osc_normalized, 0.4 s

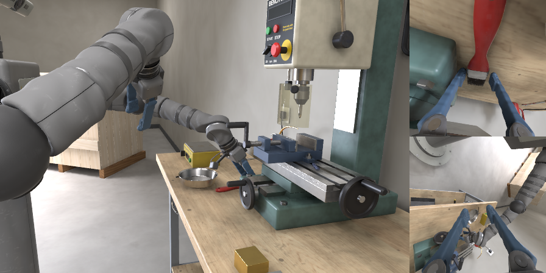R 376 -160 311, -3 70 -71, -40 64 65, 44. L 802 56 22, 56 0 -83, -8 100 -5, 61. Camera 320 -916 418, 28 94 -21, 96 -29 1

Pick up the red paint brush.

[0.000, 0.000, 0.000, 0.000, 0.000, 0.000, 0.28, 0.000, -0.001, 0.000, 0.007, -0.001, 0.001, 0.60]
